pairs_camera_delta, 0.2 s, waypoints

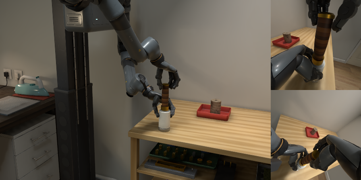R 144 -19 1425, -1 96 28, 88 -12 45, 35, tips 17 21 124, 26 73 125, 6 72 125, -15 73 121. L 141 119 1470, 10 89 -44, -99 4 -15, 48, tips 17 -15 123, 26 -79 125, 6 -81 125, -15 -73 121. Base. Camera 601, 0 -96 -28

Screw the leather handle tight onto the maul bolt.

R: position x=-1 y=-1 z=+0 rotation rx=+0.6 ry=-27.9 rz=-8.0 grip=-1 thumb thumb_x=+0 thumb_y=-1 thumb_z=+0 index index_x=+0 index_y=+0 index_z=+0 middle middle_x=+0 middle_y=+0 middle_z=+0 ring ring_x=+0 ring_y=+0 ring_z=+0 | L: position x=+0 y=+1 z=+0 rotation rx=+0.0 ry=+0.0 rz=+0.1 grip=-15 thumb thumb_x=+3 thumb_y=-30 thumb_z=-7 index index_x=+0 index_y=+17 index_z=-3 middle middle_x=+0 middle_y=+12 middle_z=-3 ring ring_x=-2 ring_y=+1 ring_z=+0 | base forward=+0 left=+0 turn_left=+0.0
